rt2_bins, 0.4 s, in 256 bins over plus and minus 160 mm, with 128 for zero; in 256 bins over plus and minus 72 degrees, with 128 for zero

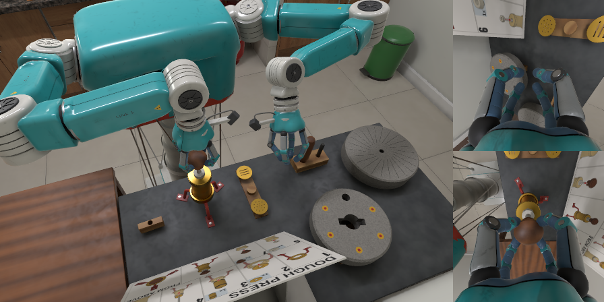R 399 -21 230, 0 1 -100, 65 -76 0, 39, tips 0 -26 122, 26 0 122, 0 27 122, -26 0 122. L 444 207 167, 54 -10 -84, -61 -72 -31, 24, tips 0 19 123, 19 0 124, 0 -19 123, -18 0 123. Base. Camera 772 -101 769, -55 23 -81, 38 92 0

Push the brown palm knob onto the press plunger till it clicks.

0 128 128 123 128 128 128 206 128 128 128 128 128 128 128 128 128 128 128 128 128 128 128 128 128 128 207 128 128 128 128 128 128 128 128 128 128 128 128 128 128 128
